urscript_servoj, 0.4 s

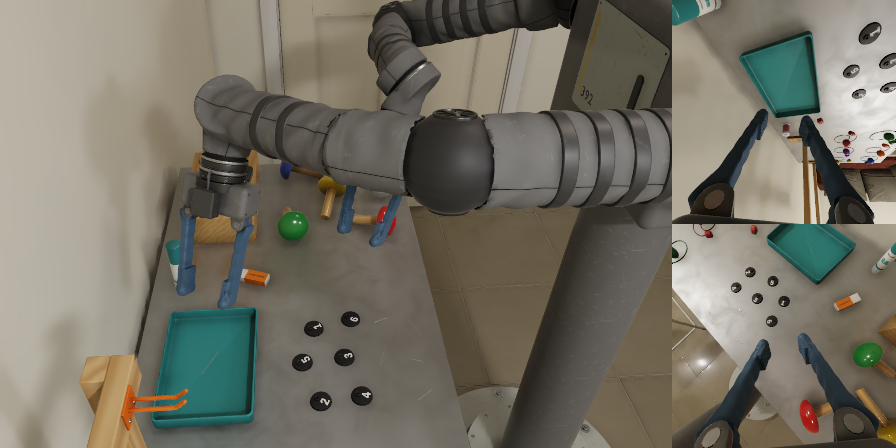R joints 61 40 -74 131 -155 89 10, 443 -27 118, 34 41 -85, 77 -64 0, 44. L joints 94 4 -108 60 -138 108 -97, 685 94 140, 24 40 -88, -87 50 -1, 50. Camera 579 696 758, -10 -76 -65, -99 13 0
servoj([1.0569, 0.6998, -1.2986, 2.2841, -2.6966, 1.5589, 0.1754]) # right
rq_move(164) # right
servoj([1.6336, 0.0707, -1.8809, 1.0392, -2.4039, 1.8796, -1.7014]) # left
rq_move(151) # left

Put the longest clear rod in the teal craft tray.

halt
